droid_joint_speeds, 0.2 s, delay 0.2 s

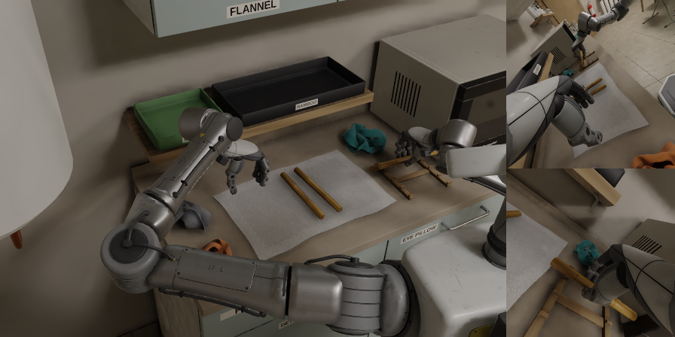R joints 41 47 -38 113 29 -71 47, 712 -207 66, 24 5 -97, 95 19 25, 15, tips 16 35 134, 25 67 135, 7 66 135, -11 66 132. L joints 53 82 -32 115 114 -72 -26, 562 312 183, 0 0 -100, -32 95 0, 60, tips 12 -13 134, 25 -89 135, 6 -89 135, -11 -89 131. Torso joints 661. Base. Camera -419 521 996, 78 -18 -61, -23 -97 -1

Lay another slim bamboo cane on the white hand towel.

[0.02, -0.01, -0.01, 0.01, 0.07, 0.02, -0.06, 1.00, 0.000, 0.000, 0.000, 0.000, 0.000, 0.000, 0.000, 0.000, 0.000, 0.000, 0.000, 0.000, 0.00, 0.00, 0.00, 0.00, 0.00, 0.00, 0.00, 0.42, 0.000, 0.000, 0.000, 0.000, 0.000, 0.000, 0.000, 0.000, 0.000, 0.000, 0.000, 0.000, 0.000, 0.000, 0.000, 0.00]
